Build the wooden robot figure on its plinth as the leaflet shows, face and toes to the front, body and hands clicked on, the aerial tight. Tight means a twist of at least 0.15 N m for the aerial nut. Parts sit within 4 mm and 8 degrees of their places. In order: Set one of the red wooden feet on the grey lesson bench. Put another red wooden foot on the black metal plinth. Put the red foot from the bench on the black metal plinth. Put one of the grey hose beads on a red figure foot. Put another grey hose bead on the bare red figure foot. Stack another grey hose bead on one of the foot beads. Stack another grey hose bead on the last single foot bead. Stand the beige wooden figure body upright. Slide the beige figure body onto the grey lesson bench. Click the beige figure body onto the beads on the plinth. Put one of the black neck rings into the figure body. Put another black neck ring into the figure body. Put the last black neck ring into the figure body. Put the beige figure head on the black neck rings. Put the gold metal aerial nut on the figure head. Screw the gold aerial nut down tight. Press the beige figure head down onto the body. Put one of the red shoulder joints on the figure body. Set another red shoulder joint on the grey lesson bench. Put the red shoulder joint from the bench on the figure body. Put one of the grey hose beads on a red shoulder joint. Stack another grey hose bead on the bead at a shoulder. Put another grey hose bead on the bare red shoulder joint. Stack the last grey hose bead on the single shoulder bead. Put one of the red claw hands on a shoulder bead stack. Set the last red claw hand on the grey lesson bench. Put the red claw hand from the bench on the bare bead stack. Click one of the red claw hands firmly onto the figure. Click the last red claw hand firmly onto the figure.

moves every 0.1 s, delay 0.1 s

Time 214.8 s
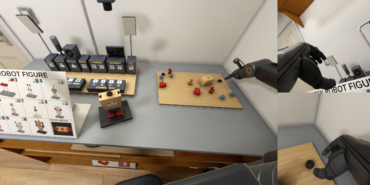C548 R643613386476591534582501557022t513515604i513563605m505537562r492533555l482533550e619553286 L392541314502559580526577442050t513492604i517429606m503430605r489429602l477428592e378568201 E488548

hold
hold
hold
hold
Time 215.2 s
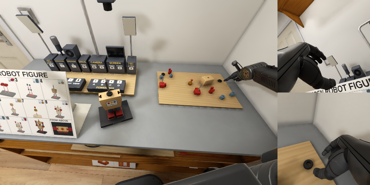C548 R644616387477591535584500555022t513515604i513563605m505537562r492533555l482533550e618554288 L392541314502559580526577442050t513492604i517429606m503430605r489429602l477428592e378569201 E488548

R499499499
R497499499
hold
hold
hold
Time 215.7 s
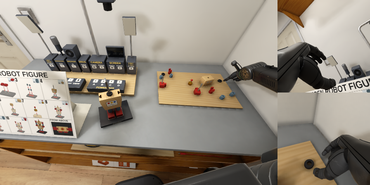C548 R643616387477591535584500555022t513515604i513563605m505537562r492533555l482533550e618554288 L392541314502559580526577442050t513492604i517429606m503430605r489429602l477428592e378568201 E488548

hold
R495504506
R491509512
R489514514
R491516512
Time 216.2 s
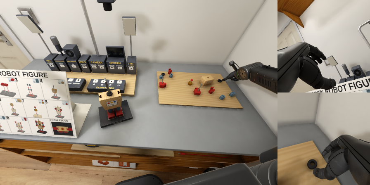C548 R642618390477591535584500555022t513515604i513563605m505537562r492533555l482533550e616555290 L392541314502559580526577442050t513492604i517429606m503430605r489429602l477428592e378569202 E488548

R495517506
R497516502
R499511500
hold
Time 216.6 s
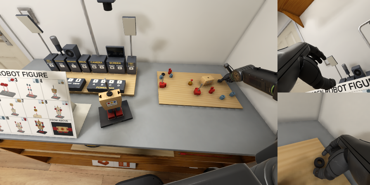C548 R640624392477591535584500555022t513515604i513563605m505537562r492533555l482533550e613558294 L392541314502559580526577442050t513492604i517429606m503430605r489429602l477428592e378569201 E488548

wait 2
Rt499500500
Rt499500501
Rt499504500i500496500
hold
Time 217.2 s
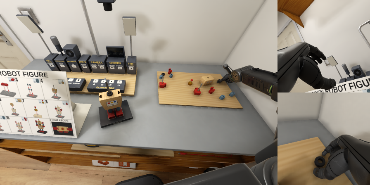C548 R640624392477591535584500555021t513516604i513563605m505537562r492533555l482533550e613558296 L392541314502559580526577442050t513492604i517429606m503430605r489429602l477428592e378568202 E488548

Rt500504500i500496500
Rt500504500i500496500
Rt500504500i500496500
Rt500505500i500496500
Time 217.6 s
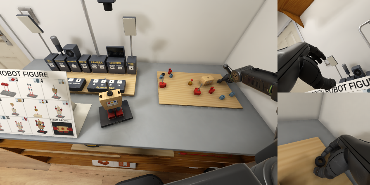C548 R640624392477591535584500555017t513518604i513558605m505537562r492533555l482533550e613558296 L392541315502559580526577442050t513492604i517429606m503430605r489429602l477428592e378568202 E488548

Ri500496500
Rt500505500i500496500
Rt499506500i500496500
hold
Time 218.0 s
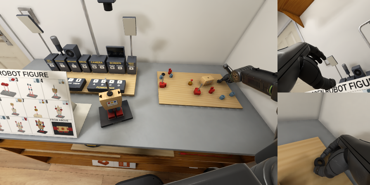C548 R640624392477591535584500555014t514519605i513554605m505537562r492533555l482533550e613558296 L392541315502559580526577442050t513492604i517429606m503430605r489429602l477428592e378568202 E488548

Rt499506499i500497499
Rt500508498i501495498m500500497r500500498l501500498
R501498500
R501489500t500509498i501494499r500500497
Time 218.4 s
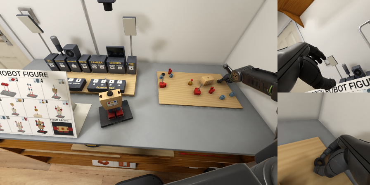C548 R640624392477591535584500555012t514520605i513553605m505537561r492533554l482533549e613558296 L392541315502559580526577442050t513492604i517429606m503430605r489429602l477428592e378568202 E488548

R499475498500499500500t499509498m500500497l500500498
R493458496500497500500t499506499i500494499r500500498
R482450491500494500500t500506499r500501498l500501499
R468448487501491500500l500501499
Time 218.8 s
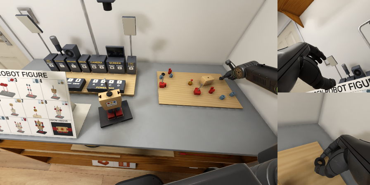C548 R639616391477591535583500556012t512521605i513554606m505537557r492533552l482533546e615556292 L392541314502559580526577442050t513492604i517429606m503430605r489429602l477428592e378568201 E488548

R455455483500488500500
R445465480500486500500
R440474477500485500500
R437479476500484501500t501507499i501493498
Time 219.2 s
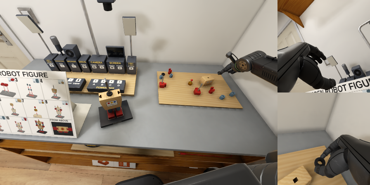C548 R624602387473591532575499566012t513521605i513554606m506537557r492534551l482534546e621552283 L392541314502559580526577442050t513492604i517429606m503430605r489429602l477428592e378569202 E488548

R436481476500484501500i501492498m500500499
R435481476499485501500r499501499
R435481476499485501500t501508498i501493498l500500499
R435482476499485501500
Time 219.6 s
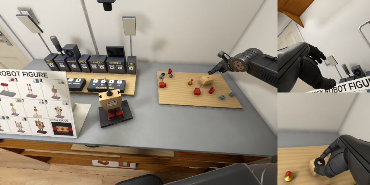C548 R603596379468591527563499578012t513521605i513553606m506537556r492535550l482534546e623551276 L392541314502559580526577442050t513492604i517429606m503430605r489429602l477428592e378568202 E488548

R435482476500484501500
R435482475500484501500
R435482475500485501500
R435482476499485501500e496492510 Le500500501
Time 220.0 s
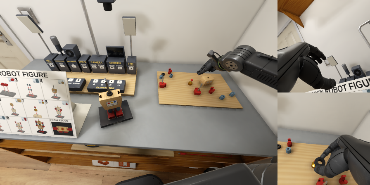C548 R582590372464591521549499587011t513521605i513554606m506537556r491535550l482534545e624551275 L392541314502559580526577442050t513492604i517429606m503430605r489429602l477428592e378568202 E488548

R435482476499485501500
R435481476499484500500
R436482476499485500500
R435482476500485500500
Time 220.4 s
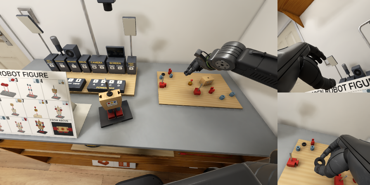C548 R561584364461591515534500594011t513521605i513554606m506537556r491535550l482534545e623549279 L392541314502559580526577442050t513492604i517429606m503430605r489429602l477428592e378569202 E488548

R435482476500485501500
R435482475500485501500e483486528
R436482476499485501500e480483530
R436482476499485500500e475481533
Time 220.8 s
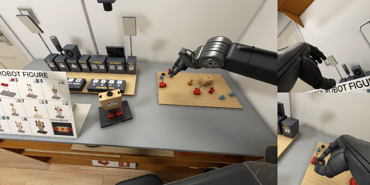C548 R539578356459591508518499598011t513521605i513554606m506537556r491535550l482534545e618545287 L392541314502559580526577442050t513492604i517429606m503430605r489429602l477428592e378569202 E488548

R436482476500485500500e473481533
R436482476500485500500e469479533
R437482476500485501500
R437482476500485501500
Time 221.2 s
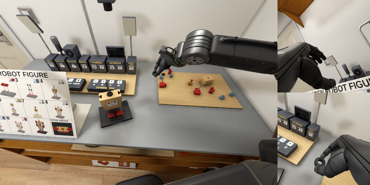C548 R518572349458591501501500600011t513521605i513554606m506537556r491535550l482534545e609539298 L392541314502559580526577442050t513492604i517429606m503430605r489429602l477428592e378569202 E488548

R437481476500485501500
R436482476500485501500
R437482477500485501500e452480526
R438483477500486501500
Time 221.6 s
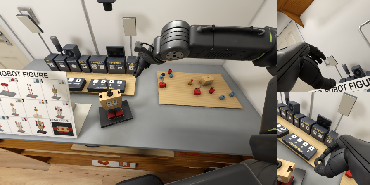C548 R497566341459591494485500599011t513521605i513554606m506537556r491535550l482534545e596532309 L392541314502559580526577442050t513492604i517429606m503430605r489429602l477428592e378569202 E488548

R445484480500488500500
R456487483500490501500
R471490488500493501500
R485494493
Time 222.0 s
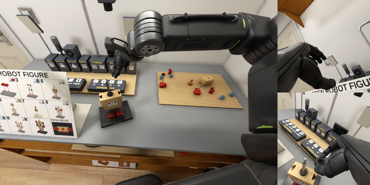C548 R479562335460591488471500596011t513521605i513554606m506537556r491535550l482534545e581527316 L392541314502559580526577442050t513492604i517429606m503430605r489429602l477428592e379569201 E488548

Rt500506499
Rt500505499i501494498
Rl501500501
Rm500500501r500500501
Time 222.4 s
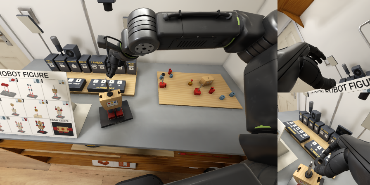C548 R476561334460591487469500595012t513521605i513553605m506537556r491535550l482534545e578526317 L392541314502559580526577442050t513492604i517429606m503430605r489429602l477428592e379569201 E488548

Ri501494499
hold
R503500499
R504500499
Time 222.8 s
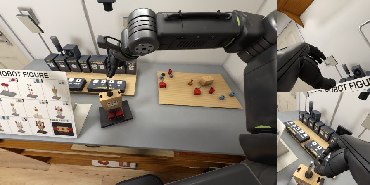C548 R476561334460591487469500595012t513521605i513553606m506537557r491535551l482534546e578526317 L392541314502559580526577442050t513492604i517429606m503430605r489429602l477428592e379569201 E488548

hold
hold
hold
hold
R494500497
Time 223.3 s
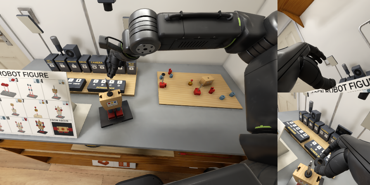C548 R477561334460591487469500595012t513521605i513553606m506537557r491535551l482534546e578526317 L392541314502559580526577442050t513492604i517429606m503430605r489429602l477428592e379569201 E488548

R487500496
R485504495501500500500
R488507496
R494511497
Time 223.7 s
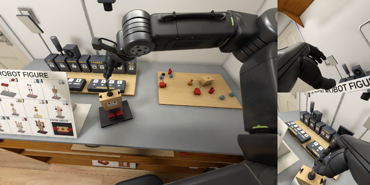C548 R473562333460591487469500595012t513521605i513553606m506537557r491535551l482534546e575526318 L392541314502559580526577442050t513492604i517429606m503430605r489429602l477428592e379569201 E488548

R499512498e497504502
R501512499e499503501
R501512499
R501512499
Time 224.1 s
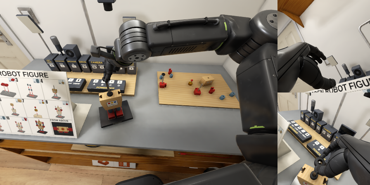C548 R472566333460591488469499595012t513521605i513553606m506537557r491535551l482534546e573527319 L392541314502559580526577442050t513492604i517429606m503430605r489429602l477428592e379569201 E488548

R501514499
R501519499
R501525500
R502532499
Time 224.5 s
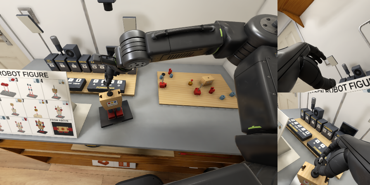C548 R472571333460591488469499595012t513521605i513553606m506537557r491535551l482534546e573529319 L392541314502559580526577442050t513492604i517429606m503430605r489429602l477428592e379569202 E488548

R502535499
R502531499e498515504
R501525499
R501515499
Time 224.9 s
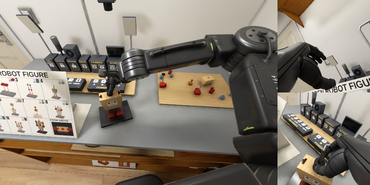C548 R472582333460591488469499595012t513521605i513553606m506537557r491535551l482534546e573535321 L392541314502559580526577442050t513492604i517429606m503430605r489429602l477428592e379569201 E488548

hold
hold
hold
Rt501505500i500495499
Rt500502500i500498500
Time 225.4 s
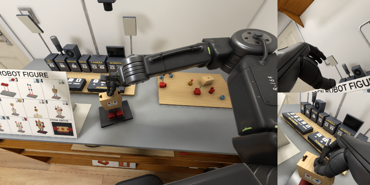C548 R472585333460591488469499595012t513521605i513553606m506537557r491535551l482534546e572537322 L392541314502559580526577442050t513492604i517429606m503430605r489429602l477428592e379569202 E488548

Rt500499500i500501500
Rt500499500i500501500
Rt500498500i500502500
Rt500497500i500502500
Rt500495500i500507500m500500501r500500501l500500501
Ri500508499m500500502r500500502l500499502
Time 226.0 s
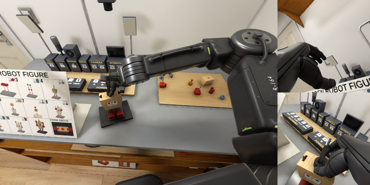C548 R472585333460591488469499595015t513518605i513556606m506537557r491535551l482534546e572537322 L392541314502559580526577442050t513492604i517429606m503430605r489429602l477428592e379569201 E488548

Rt500498499l500499502
Rm500500504r500500502l500499502
R501498499
R501491499t500501500r500500501l500500501
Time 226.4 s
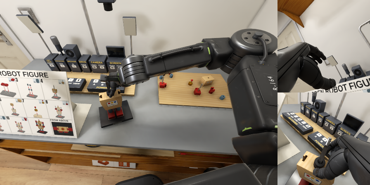C548 R472585333460591488469499595023t513515604i513563605m506537560r491535553l482533548e572537322 L392541314502559580526577442050t513492604i517429606m503430605r489429602l477428592e379569201 E488548

R501482499i500499500r500500501l500500501
R501468499
R502455500r500499501
R503443501l501500501e504470490
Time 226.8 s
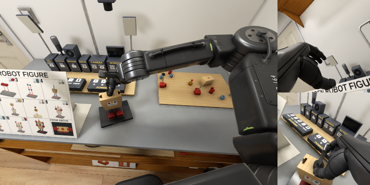C548 R472580333460591488469499595022t513516604i513563605m506537562r491535554l482533549e573534321 L392541314502559580526577442050t513492604i517429606m503430605r489429602l477428592e379569201 E488548

R506439504500501500500t499500500e506470489
R517454513500507500500e512478489
R530475525500514500500e520490490
R540501534500520500500
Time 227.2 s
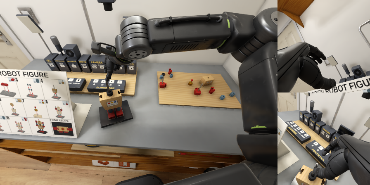C548 R473562334459591489471499596021t513516604i513563605m506537562r491534555l482533550e575525318 L392541314502559580526577442050t513492604i517429606m503430605r489429602l477428592e379569202 E488548

R543518538500523500500
R543528538500524500500
R543531537500524500500
R542531536500525500500e517514497
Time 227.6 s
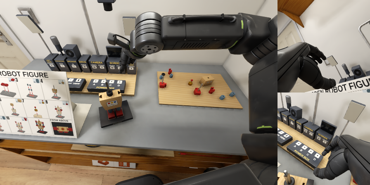C548 R486565346458591498494500600021t512516604i513563605m506537562r491534555l482533550e582527315 L392541314502559580526577442050t513492604i517429606m503430605r489429602l477428592e378569202 E488548

R543532536500525500500e513512497
R542532537501525500500e509505497
R542532537501525499500e507504498
R542531537501525499500
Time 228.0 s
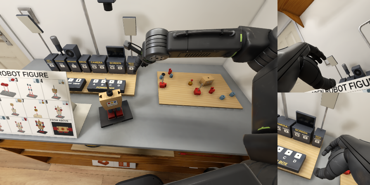C548 R500575359458590509522500598021t512516604i513563605m506537562r491534555l482533550e587532314 L392541314502559580526577442050t513492604i517429606m503430605r489429602l477428592e379569201 E488548

R542531537500525499500e501506501
R542532537500525500500e499505502
R542532537500525500500e496507504
R542531537501525500500e494511506
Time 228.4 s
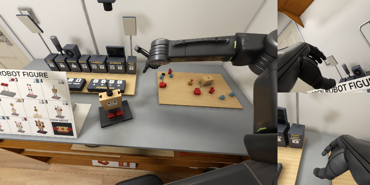C548 R514585372463591520548500588021t512516604i513563605m506537562r491534555l482533550e588533314 L392541314502559580526577442050t513492604i517429606m503430605r489429602l477428592e379569201 E488548

R542531537501525499500e493515507
R542531538501525499500e491517508
R541532537500525500500e487519510
R541532537500524500500e484519511
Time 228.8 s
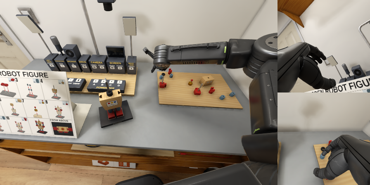C548 R528595385470591530571500571021t512516604i513563605m506537562r491534555l482533550e587537316 L392541314502559580526577442050t513492604i517429606m503430605r489429602l477428592e379569201 E488548

R540532537501524500500e482521511
R540532536501524499500e477521512
R537532534501523500500
R528530526501519500500
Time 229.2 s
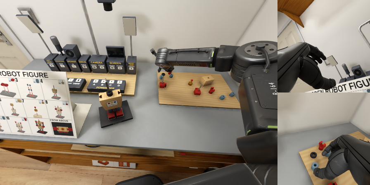C548 R541606397479591536587501549021t512516604i513563605m506537562r491534555l482533550e582544319 L392541314502559580526577442050t513492604i517429606m503430605r489429602l477428592e379569201 E488548

R519527517501514500500
R510518508
hold
hold
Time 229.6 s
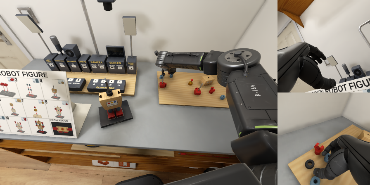C548 R549615405486591540595501532021t512516604i513563605m506537562r491534555l482533550e575550322 L392541314502559580526577442050t513492604i517429606m503430605r489429602l477428592e379569201 E488548

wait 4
R500500499
hold
hold
hold
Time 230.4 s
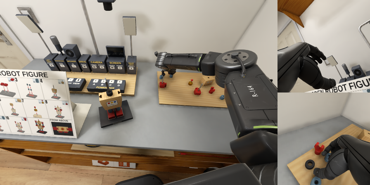C548 R549616405486591540595500532021t512516604i513563605m506537562r491534555l482533550e575551322 L392541314502559580526577442050t513492604i517429606m503430605r489429602l477428592e379569201 E488548

R498505506
R495510513
R495515515
R496516512
R498516506
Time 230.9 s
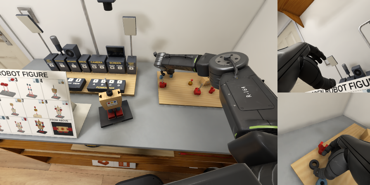C548 R548619408486591540595500532021t512516604i513563605m506537562r491534555l482533550e570553323 L392541314502559580526577442050t513492604i517429606m503430605r489429602l477428592e378569201 E488548

R500516502
hold
R501506499
hold
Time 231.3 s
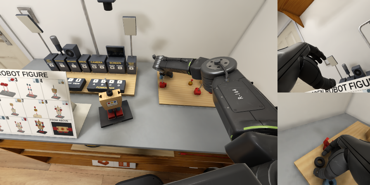C548 R547624410486591540595500532021t513516604i513563605m506537562r491534555l482533550e567557324 L392541314502559580526577442050t513492604i517429606m503430605r489429602l477428592e379569201 E488548

hold
hold
Rt500504500i500496500
hold
hold
